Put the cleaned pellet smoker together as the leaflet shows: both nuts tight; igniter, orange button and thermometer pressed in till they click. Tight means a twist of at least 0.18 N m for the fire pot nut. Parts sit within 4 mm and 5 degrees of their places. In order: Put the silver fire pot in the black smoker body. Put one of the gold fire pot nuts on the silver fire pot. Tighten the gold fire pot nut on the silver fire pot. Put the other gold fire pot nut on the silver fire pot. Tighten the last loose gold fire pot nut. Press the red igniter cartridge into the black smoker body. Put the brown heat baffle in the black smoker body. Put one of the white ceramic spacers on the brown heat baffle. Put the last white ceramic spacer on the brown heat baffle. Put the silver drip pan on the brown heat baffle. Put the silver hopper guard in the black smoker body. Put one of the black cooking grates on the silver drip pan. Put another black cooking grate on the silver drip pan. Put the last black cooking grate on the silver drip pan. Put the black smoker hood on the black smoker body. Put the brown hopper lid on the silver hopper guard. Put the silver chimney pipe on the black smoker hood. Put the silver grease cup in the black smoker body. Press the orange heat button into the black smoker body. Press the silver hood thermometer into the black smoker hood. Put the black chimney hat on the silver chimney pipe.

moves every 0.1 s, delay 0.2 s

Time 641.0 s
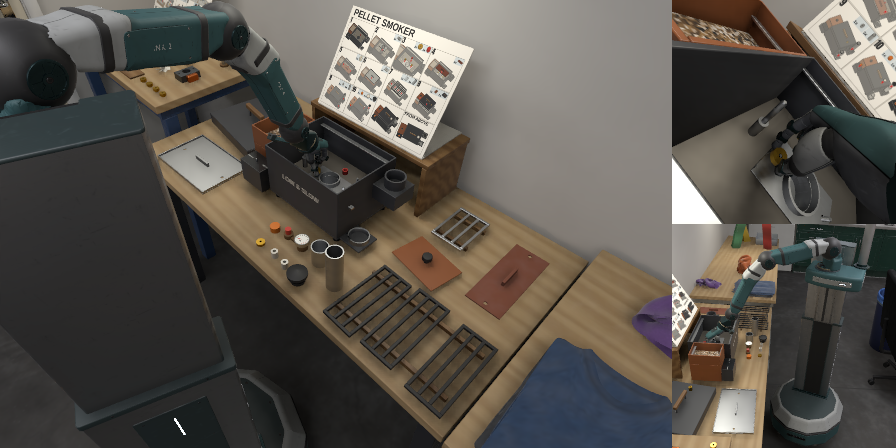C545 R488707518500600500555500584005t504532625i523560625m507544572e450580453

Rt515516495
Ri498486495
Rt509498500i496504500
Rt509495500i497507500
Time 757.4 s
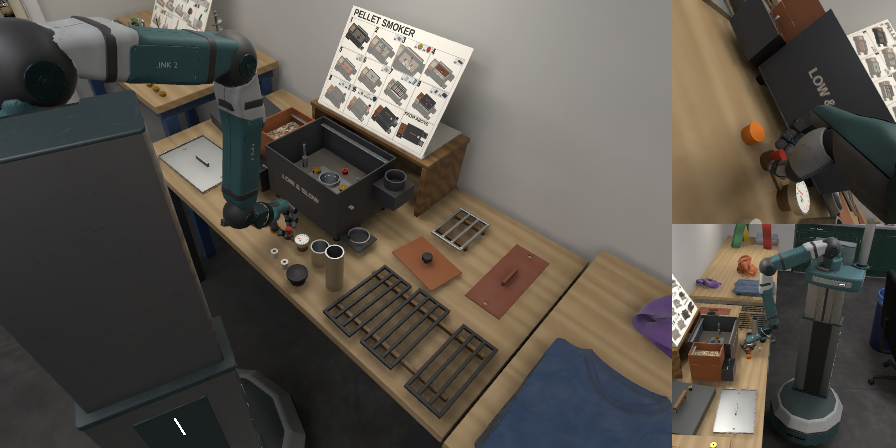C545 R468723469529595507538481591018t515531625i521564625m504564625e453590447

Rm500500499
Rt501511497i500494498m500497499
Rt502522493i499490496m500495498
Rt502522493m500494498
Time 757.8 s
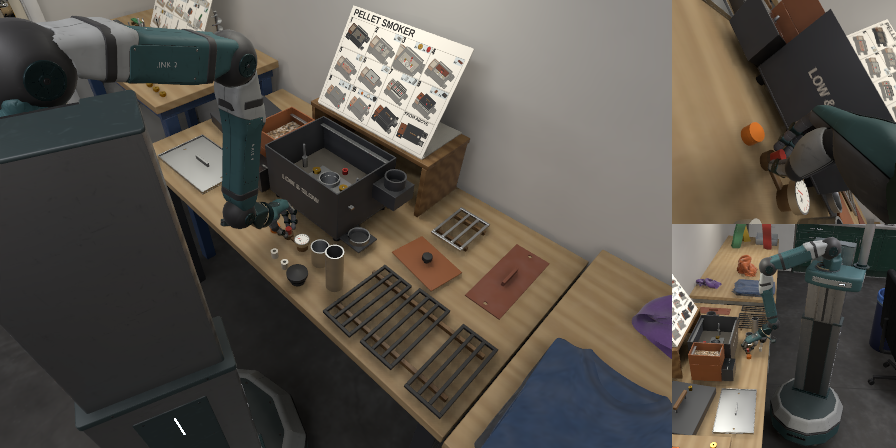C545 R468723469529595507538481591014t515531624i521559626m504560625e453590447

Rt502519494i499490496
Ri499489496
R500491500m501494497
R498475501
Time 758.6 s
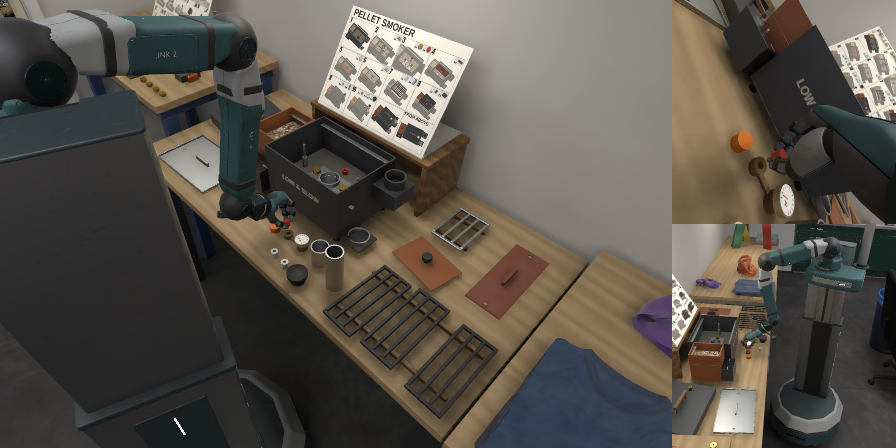C545 R466714469529595509537481591010t515534624i521559625m504560625e453582450

R452482506500487500500t503526489m500491496
R451485504500487500500
R450485503500486500500i499484493
R450485503500486500500
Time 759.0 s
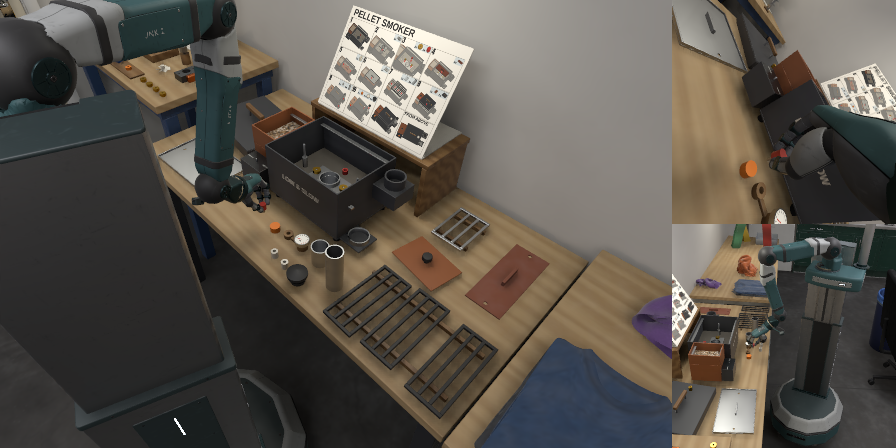C545 R446701472528595513519481596010t515535624i521559625m504560625e439570460

R449485502500486501500
R449484502500485501500
R450484501500485500500
R450483500500485500500
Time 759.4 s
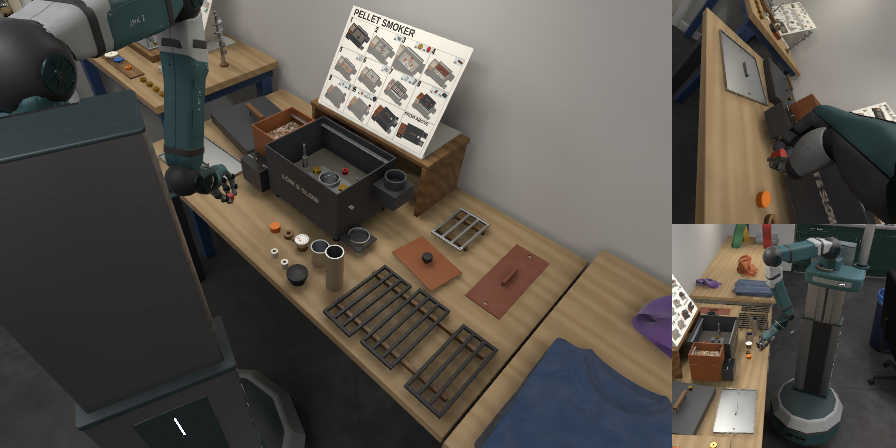C545 R425694474524595519498481598009t515535624i521559625m504560625e422565466

R450483499500485501500
R450483498500485501500
R452484497500485500500
R455485496500486500500
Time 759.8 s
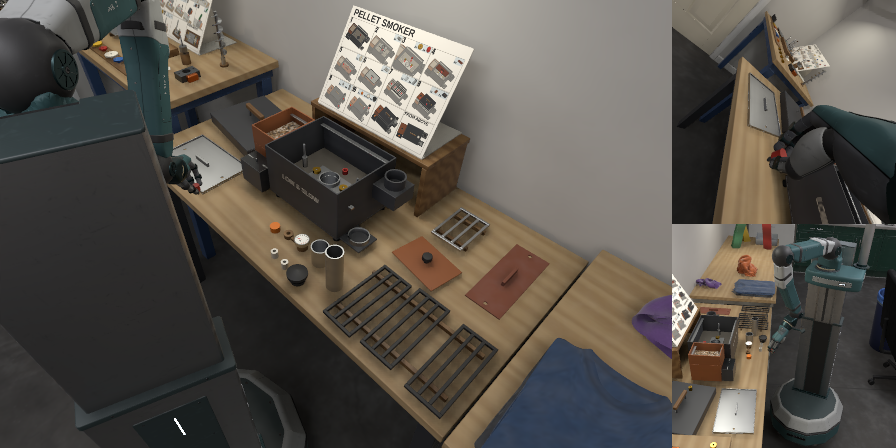C545 R404687474519595524476481595009t515535624i521559625m504560625e402558468

R462487495500488501500
R471491495500491501500
R482495497500494501500t502521492i499486495m501492497
R492497499t501517494i499489496m501494497
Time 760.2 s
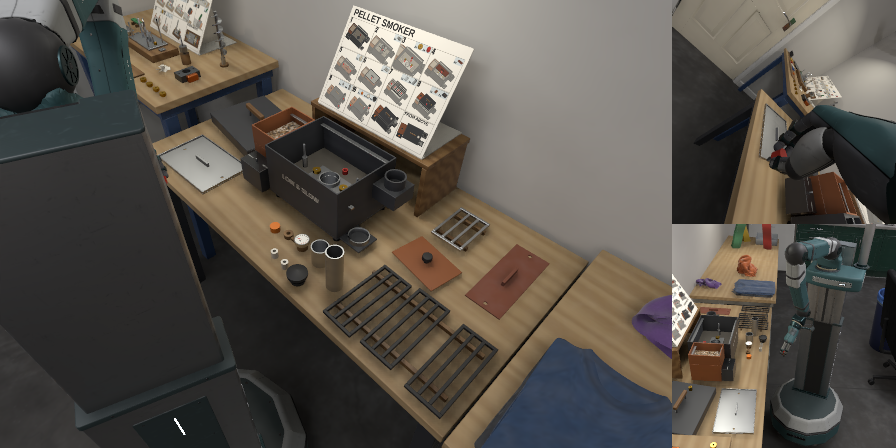C545 R388681473515595527460481590009t515535624i521559625m504560625e390553466

hold
R499500500
hold
hold
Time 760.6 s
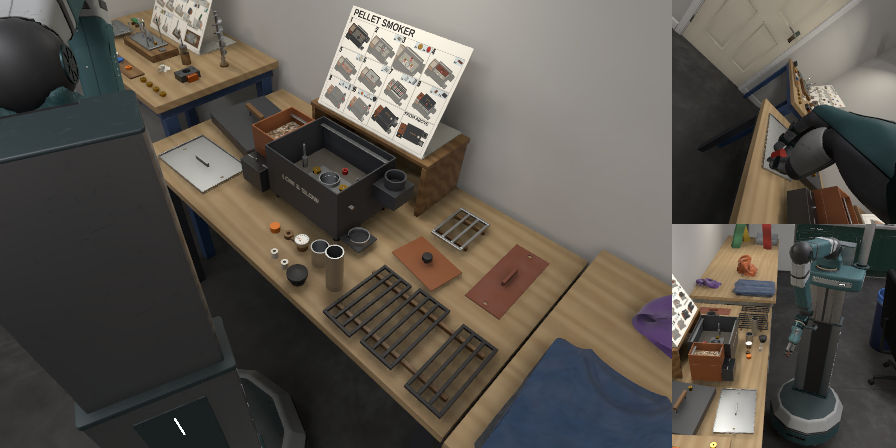C545 R383680472513595528455481587010t515535624i521559625m504560625e385552465

hold
hold
B497500497
B489500487
B477501472
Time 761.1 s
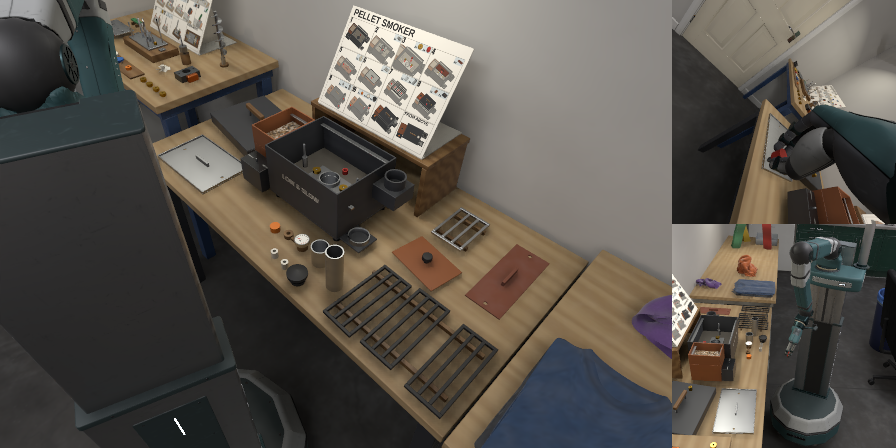C545 R383680472513595528455481587010t515535624i521559625m504560625e386552465

R502499498 B465501457
B455502446
R501499498501500500500 B448503437
B443504431
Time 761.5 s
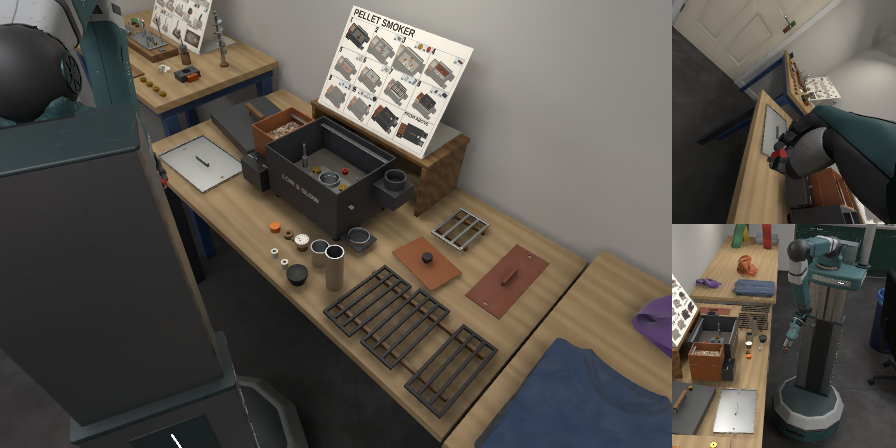C545 R394680466515595526462481591010t515535624i521559625m504560625e396552458

R501500500 B440504429
B440504429
B443504432
B448503438
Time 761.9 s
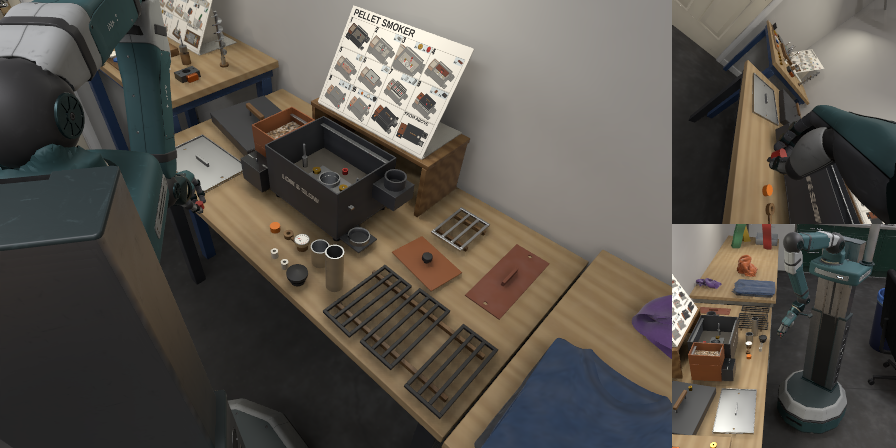C545 R423680443521595523482480596010t515535624i521559625m504560625e423552436

R499500501 B456503448
B465502459
B476501474
B489501488
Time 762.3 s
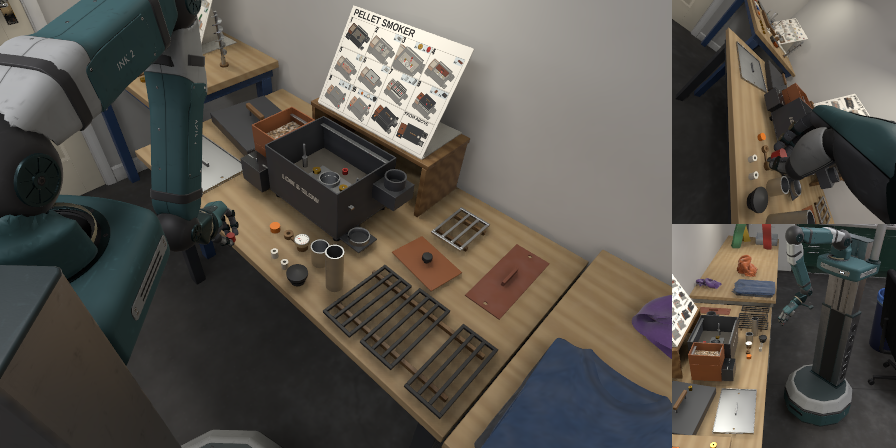C545 R446680415525595519502480598010t515535624i521559625m504560625e446552406

R499501502 B500501493
R499501502499500500500 B509501488
B517500477
B525500465
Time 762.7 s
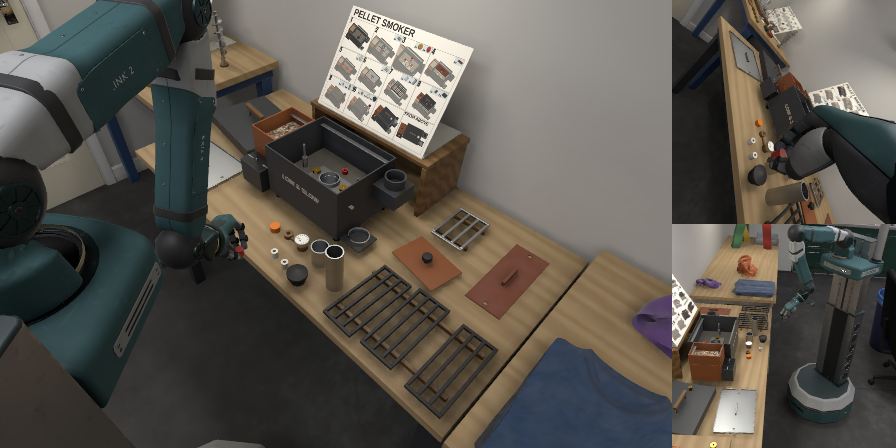C545 R449680411526595518506480598010t515535624i521559625m504560625e448552404

R502500501 B532499455
B539498446
B545498439
B550497433
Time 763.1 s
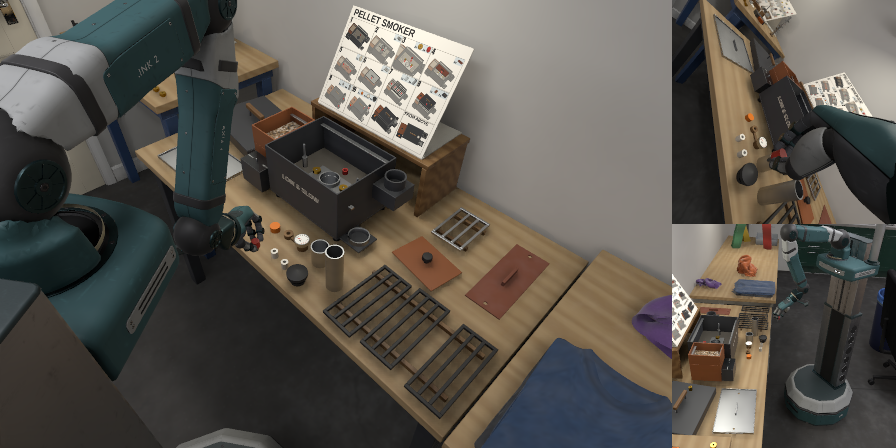C545 R462680418527595514516481597010t515535624i521559625m504560625e462552413

B554496426
B557496423
B559496422
B560495420
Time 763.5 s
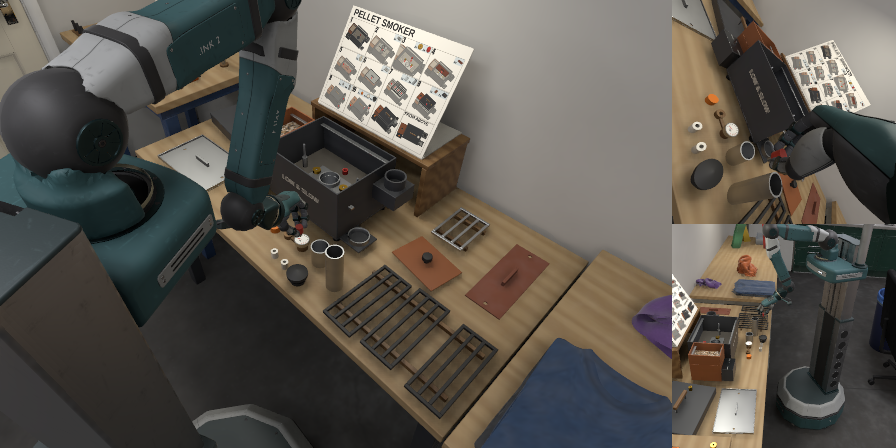C545 R488680430530595508536481591010t515535624i521559625m504560625e488552425

R501500499 B561495419
B560495422
B558495425
B555496430
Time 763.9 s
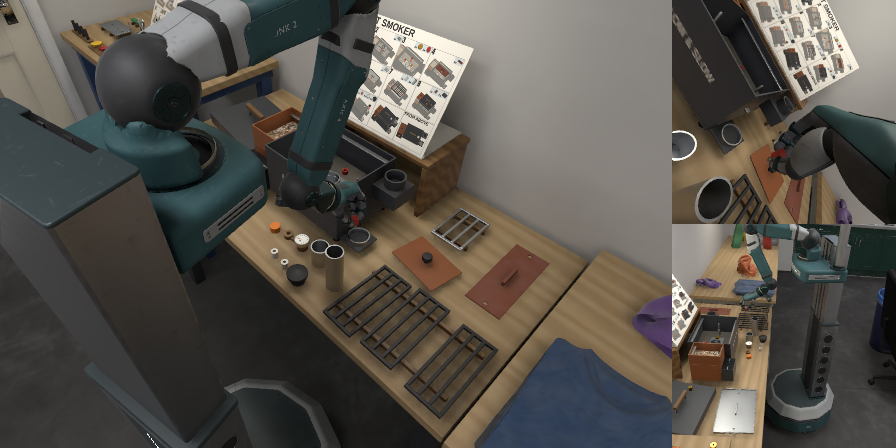C545 R517680435531595502554481582010t515535624i521559625m504560625e512552430

B551496436
B545497442
B539497450
R499499500 B533498459
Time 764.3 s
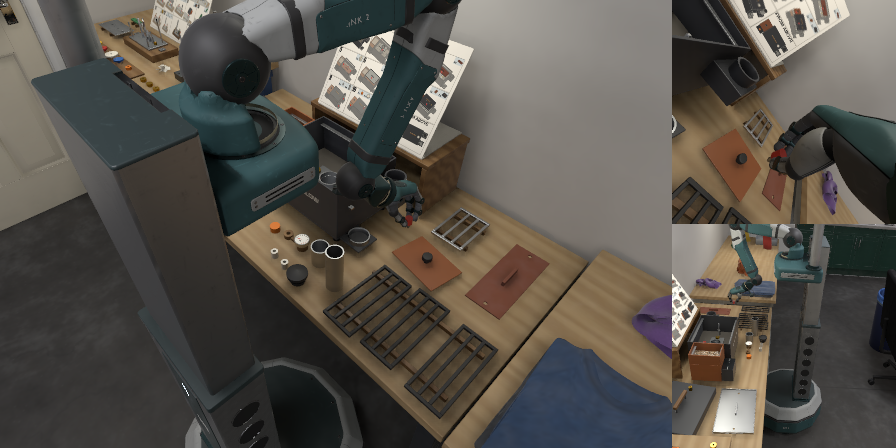C545 R548680434530595495571481568010t515535624i521559625m504560625e542552430

B526498468
R499500500 B518499478
B511499488
R498499500 B506499499
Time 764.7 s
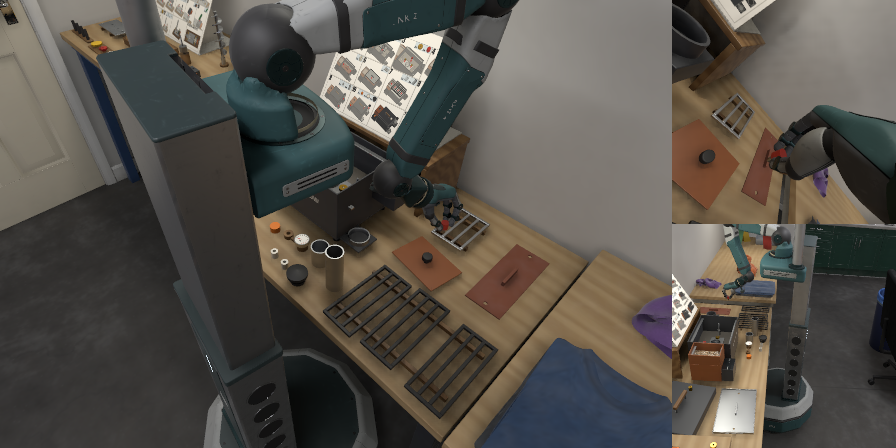C545 R567680431529595491580481557010t515535624i521559625m504560625e561552427

B512499514
B525500533
B536501550
R503502503 B540501555
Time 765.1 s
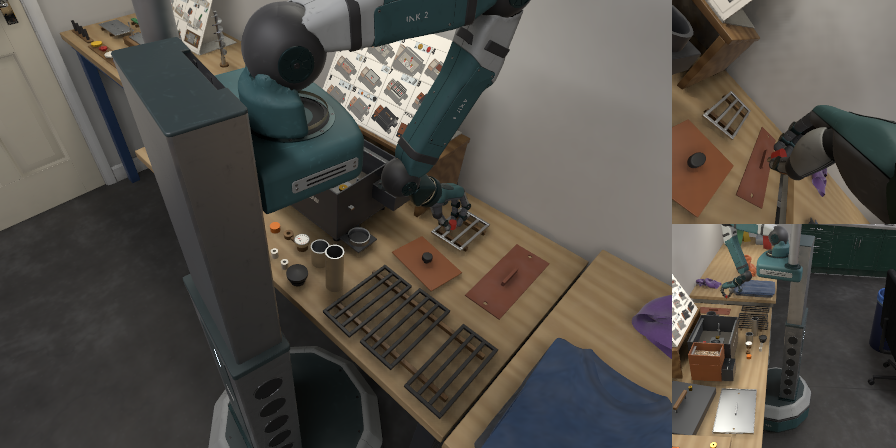C545 R569680433530595491580480557010t515535624i521559625m504560625e564552430

R500500501500500500500 B536501550
B525500537
B510500519
R499499498
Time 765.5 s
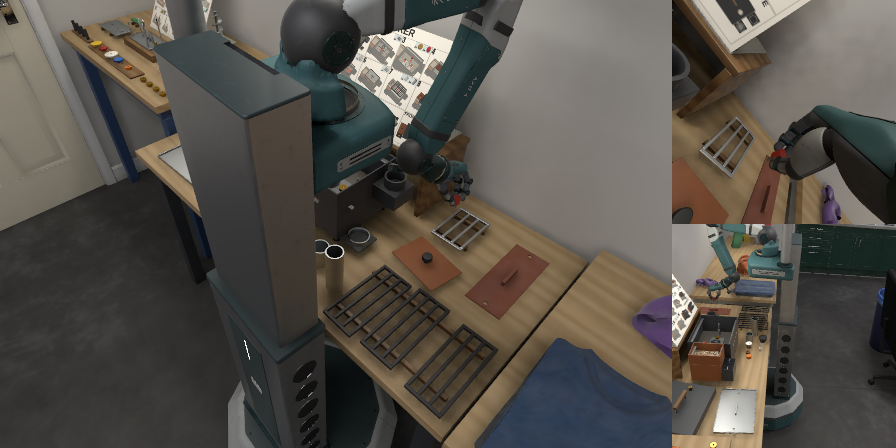C545 R577680458530595496570481569010t515535624i521559625m504560625e570552455

hold
hold
R501501501
hold
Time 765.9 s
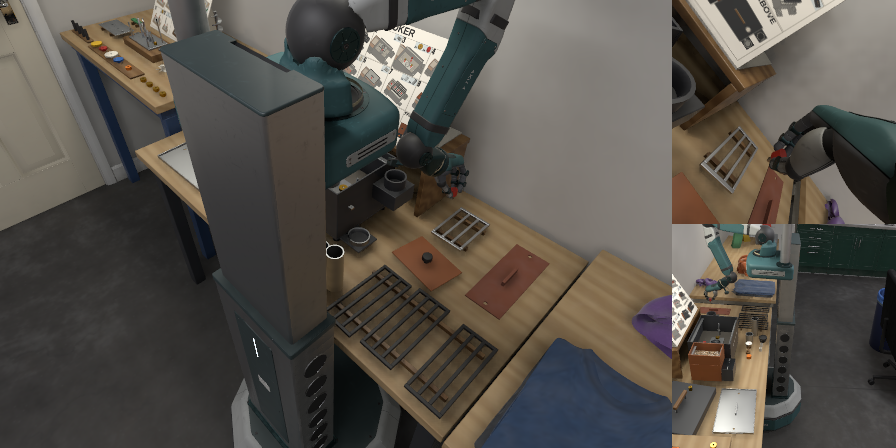C545 R576680460531595497568481570010t515535624i521559625m504560625e570552456

hold
hold
hold
R499499502500499500500
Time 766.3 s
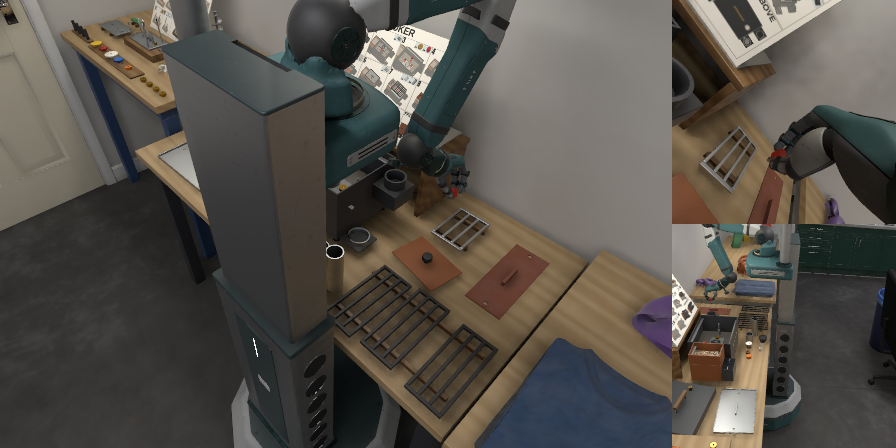C545 R576680460531595496569481570010t515535624i521559625m504560625e570552456

R491492510500496500500
R481484520500492501500
R473480528500489501500
R469479531500487501500t503519493i499487495m500494498
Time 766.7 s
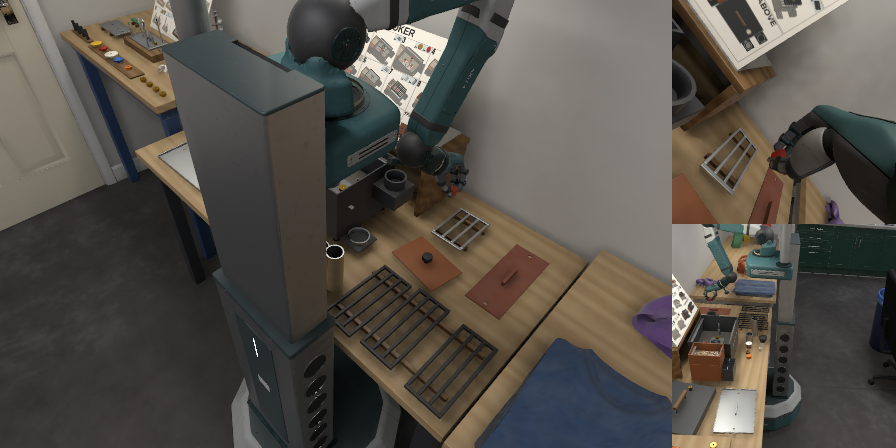C545 R573678463530595498566481573010t515535624i521559625m504560625e567548460

R466479532500486501500t503521492i499486494m500493498
R464481531500486502500t503524490i499484493m500492497
R462484531500485502500t503525490i499483493
R460486532501485501500
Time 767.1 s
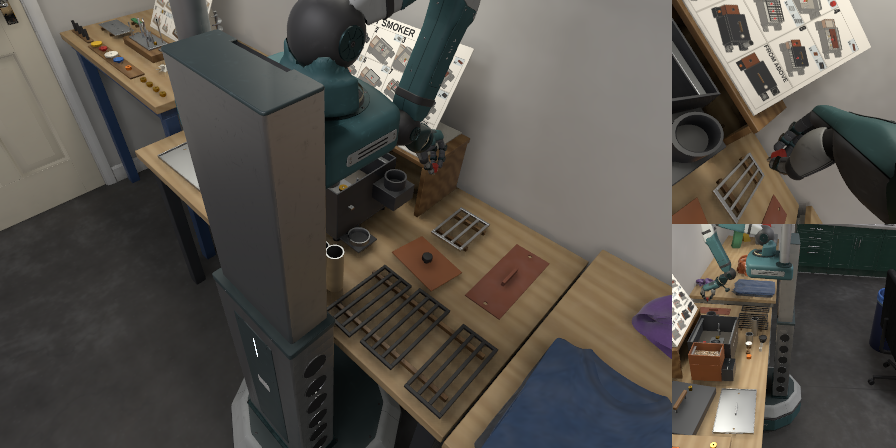C545 R560668477529596503550482585010t515535624i521559625m504560625e553538472

R459491531501485501500
R458496531500485502500
R458501531500485502500
R458507530500485502500
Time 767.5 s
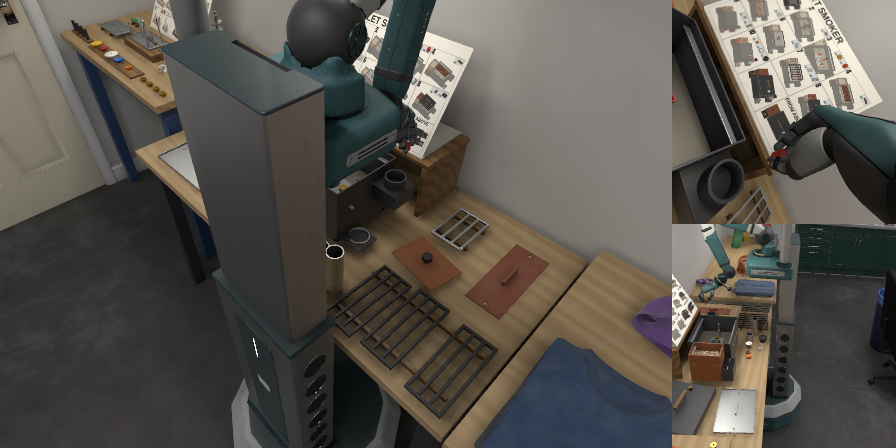C545 R545664489526596509533482593009t515535624i521558625m504560625e541534479

R459513529500486502500
R459517528500487501500
R460521526500487501500
R461526522500488501500
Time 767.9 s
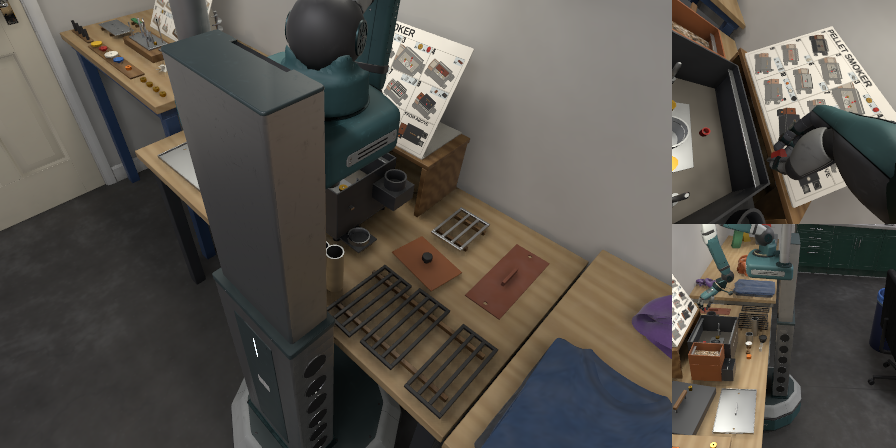C545 R526667503521597514510483598009t515535624i521558625m504560625e521536490

R467534516499491501500
R476540511500494501500
R486540506500497501500
R494537502
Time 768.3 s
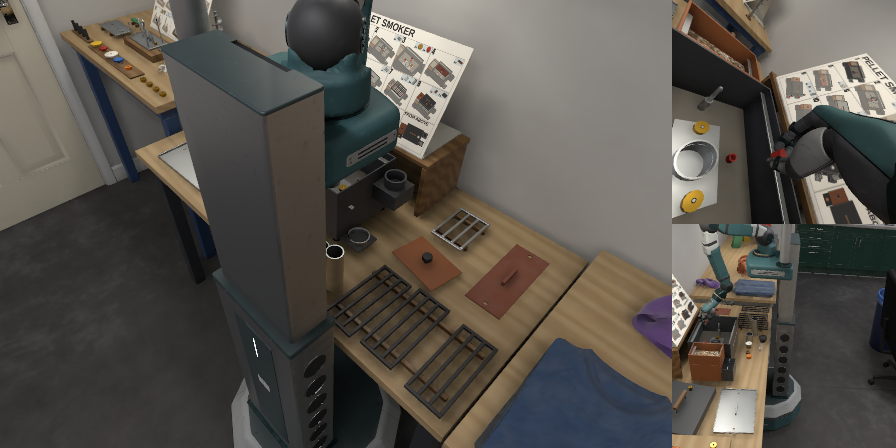C545 R512678512518597516495485599009t515535624i521558625m504560625e511545495

R498533500
R500528502
R501517508
R501507512
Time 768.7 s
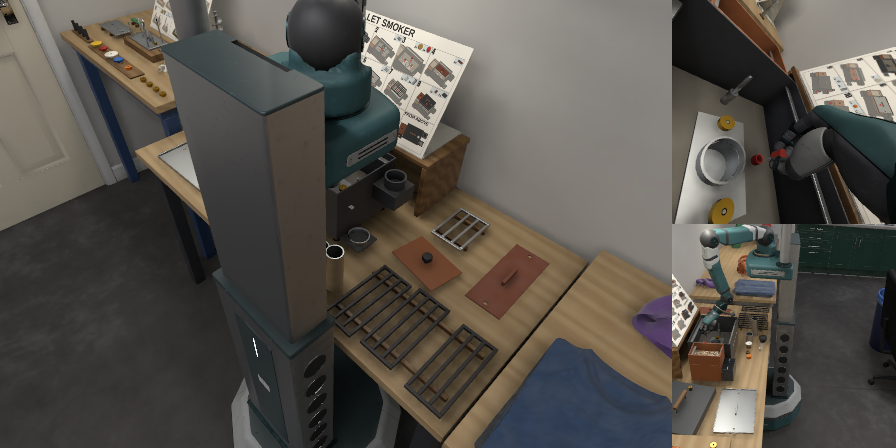C545 R509696513517597516493485599009t515535624i521558625m504560625e508564497

R500501508t502522491i499486494m501493497
R500499503t502517494i499489496m501494498
hold
hold
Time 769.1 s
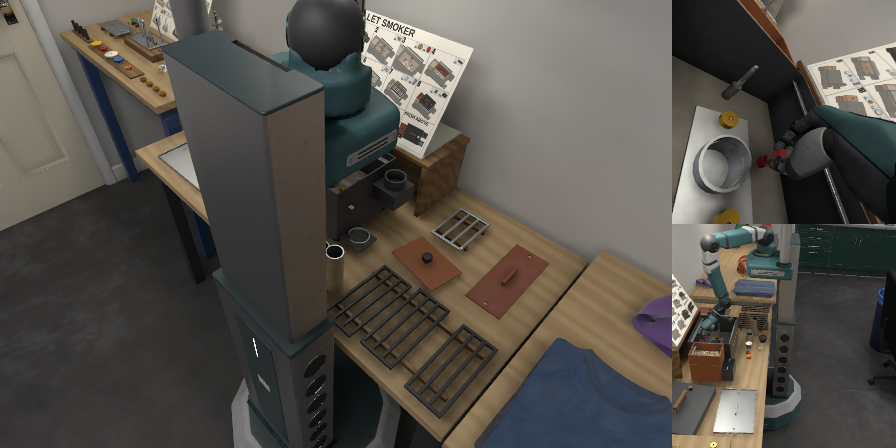C545 R509700517517597517493485599010t515535624i521558625m504560625e508565497

hold
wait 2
R500501500
R500504500
R500505501501500500500
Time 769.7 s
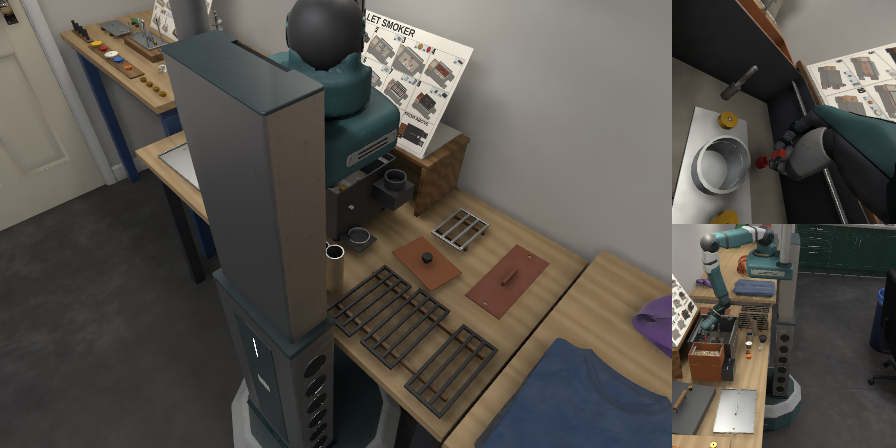C545 R509700517517597517493484599010t515535624i521559625m504560625e508566497

R500506500
R500506500
R501504500
hold
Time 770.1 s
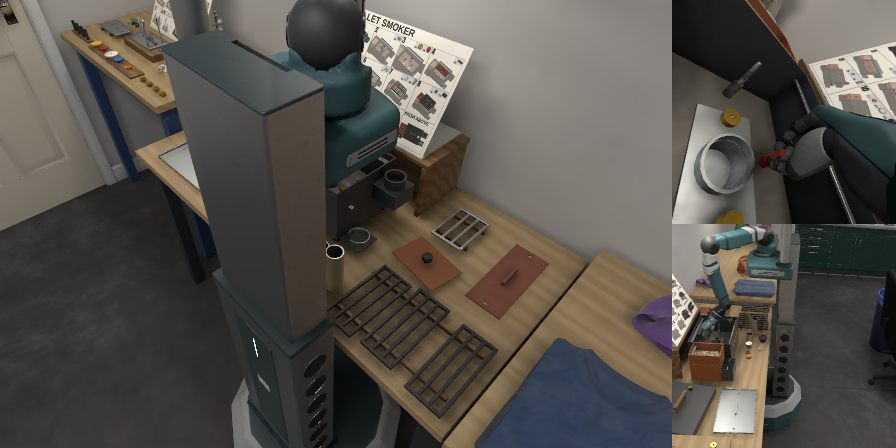C545 R509702517517597517493484598010t515535624i521559625m504560625e508569497

R500500500
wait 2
R500501500
R500504500
R500505499
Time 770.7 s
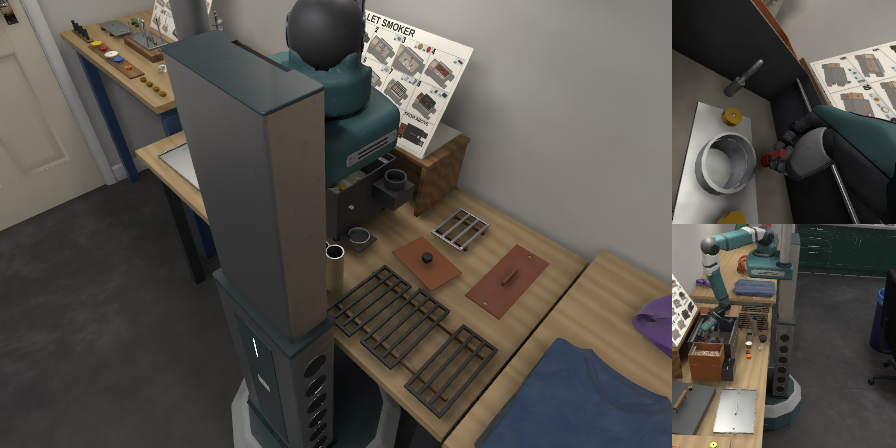C545 R509703518517597517493484598010t515535624i521559625m504560625e508569497

R500505499
R500506500
R500507500499500500500t502519493i499488495m500493497
R500508500t502521492i499486495
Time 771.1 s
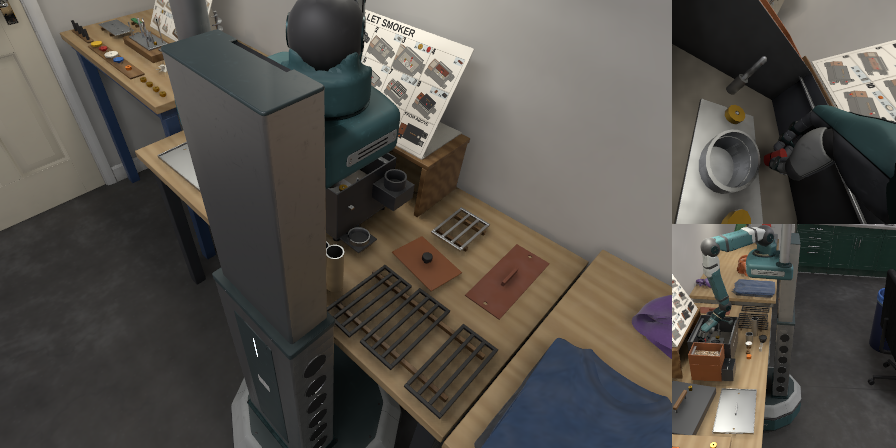C545 R509705517517597518493483598010t515535624i521559625m504560625e508571497

R501509500t503523491i499484494m500492496
R501509500t504525490
hold
hold
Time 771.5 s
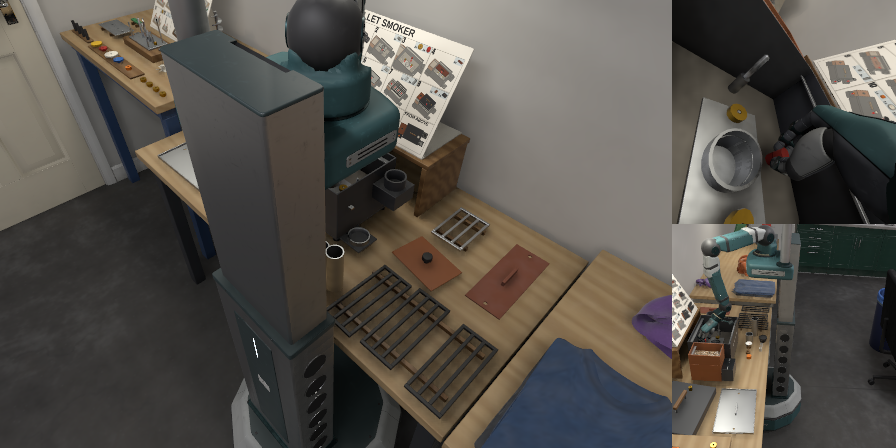C545 R509705517517597517493484598009t514536624i522559625m503560625e508572497

R500505501t503518493i499488495m501494497
R500503501t501506498i499496498m500498499
Rt500499500i500501500m500501500
R500502500t500497500i500503500m500503500
R500496498t500495500i500505500m500505500
R500488496t500493500i500506500m500506500
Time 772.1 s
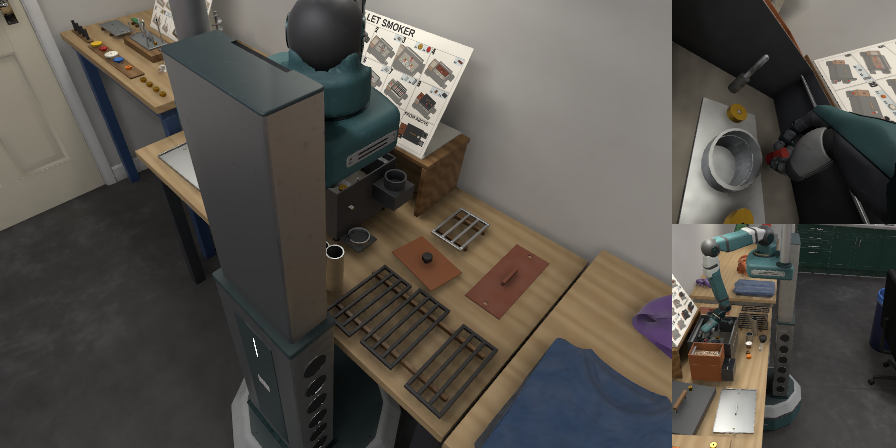C545 R509705517517597517493484598012t514534624i522560625m503561625e508571497

R500481492i499505500m501505500
R499477489m501501500
R499471493t501499500i499500500
R500467498i500499500
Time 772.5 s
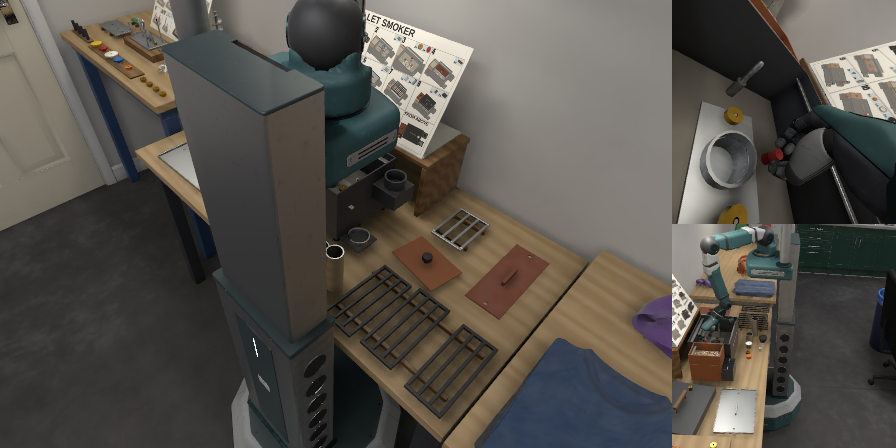C545 R509699515517597517493484598025t514528624i521567625m504568625e508565497

R500471500
R500479500
R500489500
hold
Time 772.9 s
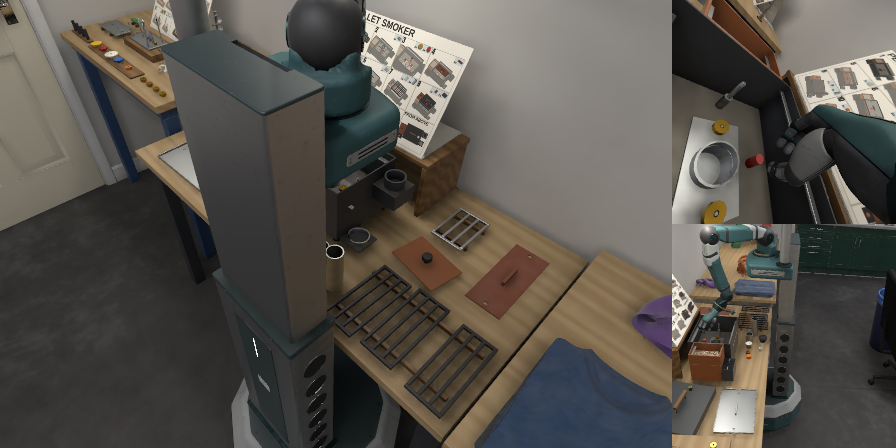C545 R509687513517597517493484598024t515527624i521566625m504566625e508552496

hold
R500500500
hold
Rt500496502i500506502m500496498
Rt500484503i498519503m500484486
Rt500471502i496530501m501479470
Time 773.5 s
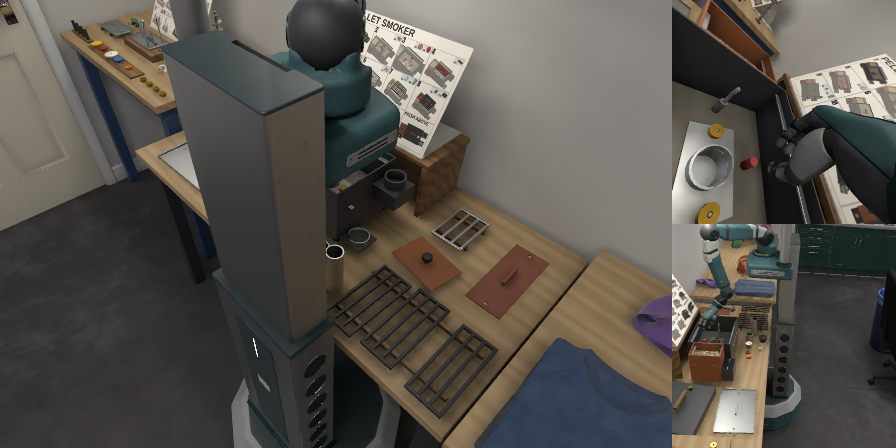C545 R509685513517597517493484599024t515527624i521566625m504566625e508551496

Rt500466498i495532497m502482459
Rt501475496i496522495m502492465
Rm501498482
Rt500495498m500499494
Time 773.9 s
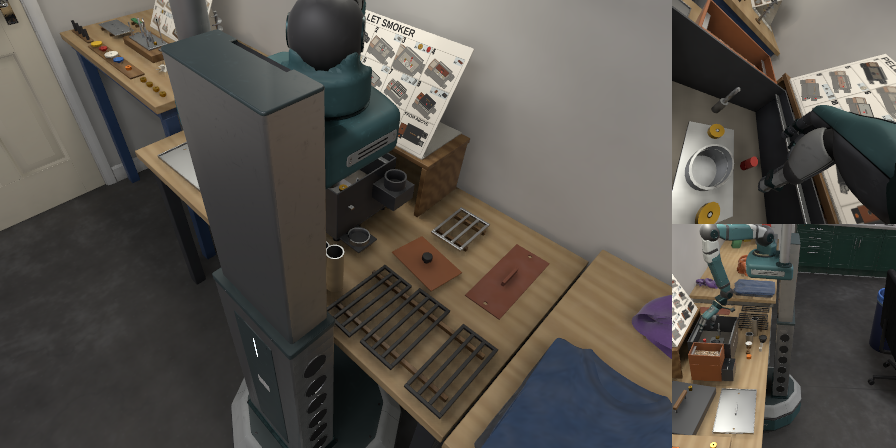C545 R509685513517597517493484599060t515496625i517599626m506544589e508551496

Rm500500496
hold
Rt500499500
hold
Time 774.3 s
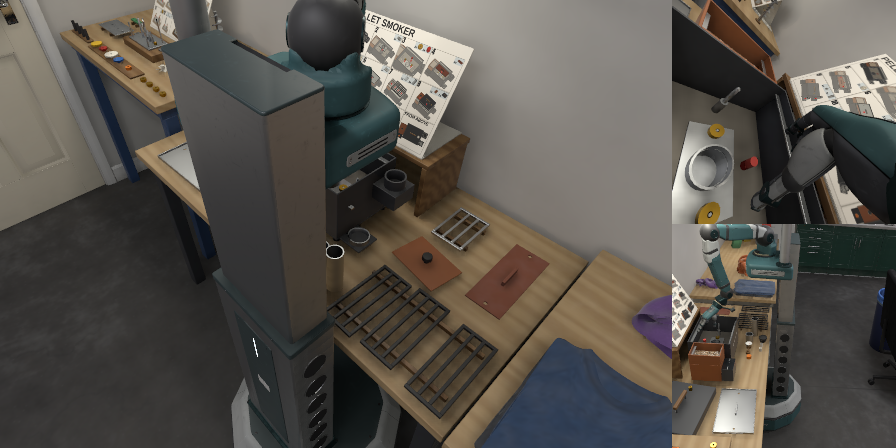C545 R509685513517597517493484599070t515488623i516602625m506543576e508551496

hold
hold
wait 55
R508485495502500497500t500510502i499495501
R517471490504500494500
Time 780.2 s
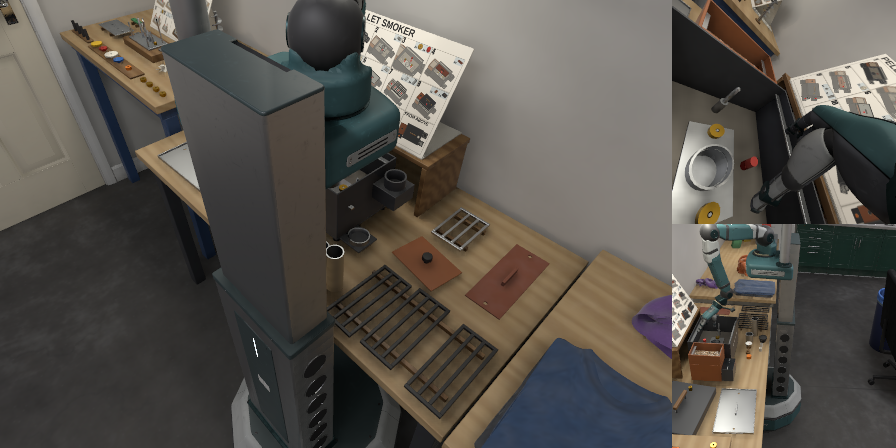C545 R509685513517597517493484599071t515488623i516602625m506543574e508551496

R527468484505501492500t500508501
R534470479505503490500t500504500
R538472477504504489500t500503499
R540474475502505489500t500503500i500505499
